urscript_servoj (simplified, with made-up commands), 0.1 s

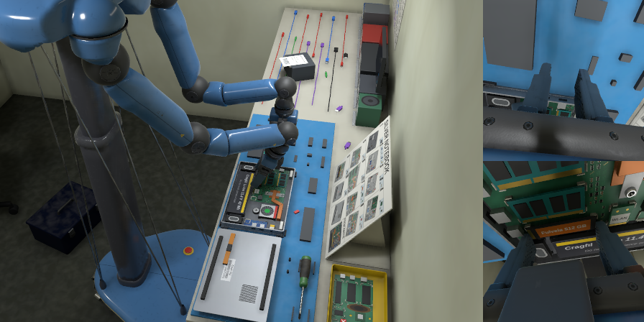R joints -33 27 55 14 -104 34, 413 64 39, -42 0 -91, 0 -100 0, 79. L joints 0 7 98 0 -105 -90, 477 216 90, 0 0 -100, 100 0 0, 32. Torso joints 810. Base. Camera 624 -1194 1259, -15 73 -67, 98 20 -1
right: servoj([-0.5813, 0.4774, 0.9678, 0.2379, -1.8095, 0.5955])
right: rq_move(40)
left: servoj([0.0009, 0.1229, 1.7062, -0.0020, -1.8315, -1.5758])
left: rq_move(167)
set_torso([0.810])
set_base([0.000, 0.000, 0.0000])

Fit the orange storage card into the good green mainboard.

right: servoj([-0.5809, 0.4760, 0.9725, 0.2385, -1.8110, 0.5952])
right: rq_move(0)
set_base([0.000, 0.000, 0.0002])
